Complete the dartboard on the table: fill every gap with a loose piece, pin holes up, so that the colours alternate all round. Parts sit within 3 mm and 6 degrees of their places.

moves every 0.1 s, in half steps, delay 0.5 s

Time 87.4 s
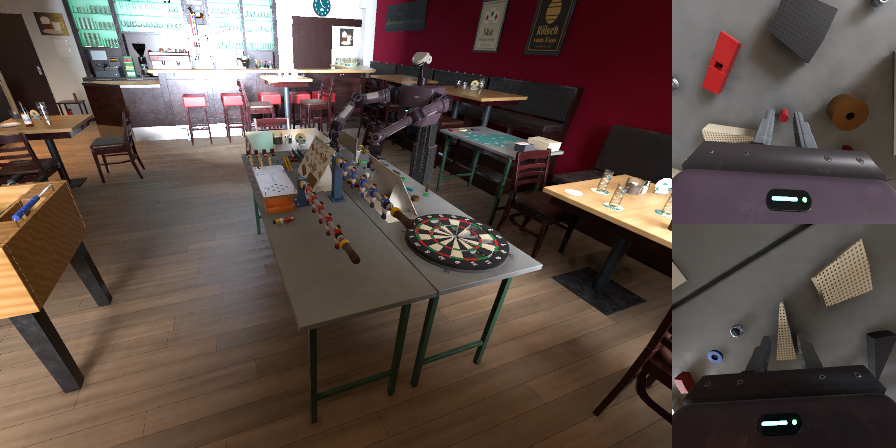C530 R495710868500600500500500600038e540597911 L567710780500600500485500401027e631600785

hold
hold
hold
hold
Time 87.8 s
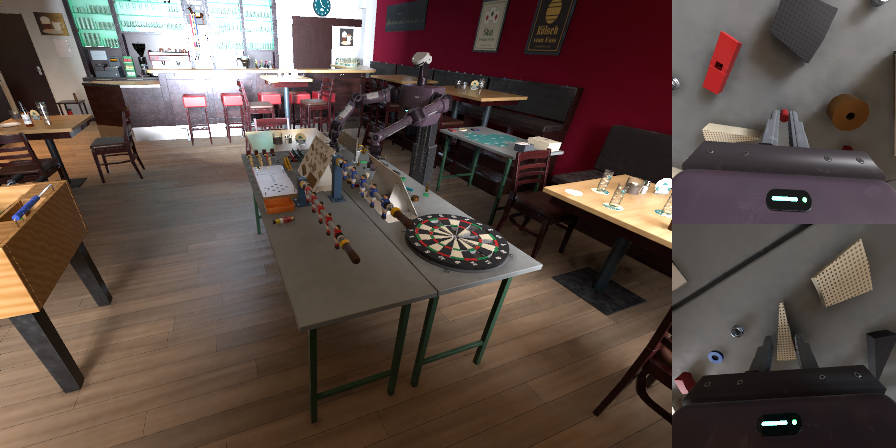C530 R495710868500600500501500600023e540597911 L567710780500600501485501401012e631600785

R504474501 L504474501
R504446501 L504448501
R504416501 L504418499
R509402498 L511402498500504500500
R528412481 L528414481500520500500e523436468
R550438463 L550440463500542500500
R573468441502498500500 L575470441500564500500
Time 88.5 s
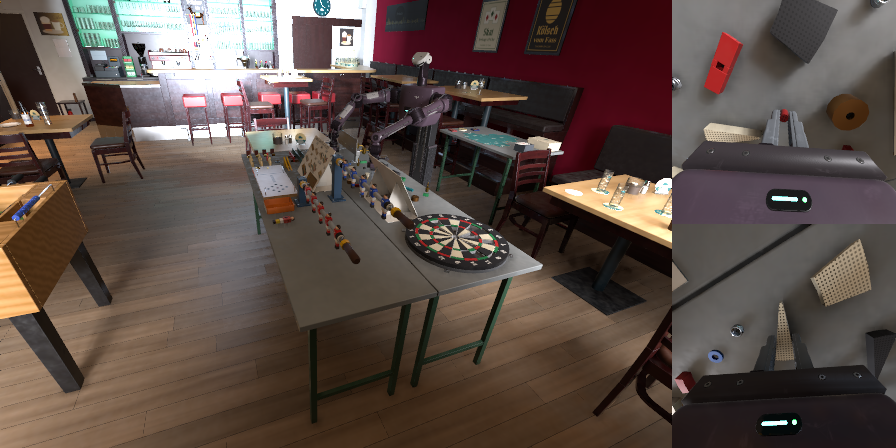C530 R495705868500600500501500600023e539593914 L566705780500600500485500401012e632596783

R590490426e501494462 L591492428500580500500e568474452
R599500421500496498500 L591500430500580500500e570492456
R597498421 L579500442500568500500e562506465
R596498423500498500500 L549498467500542500500e536512481
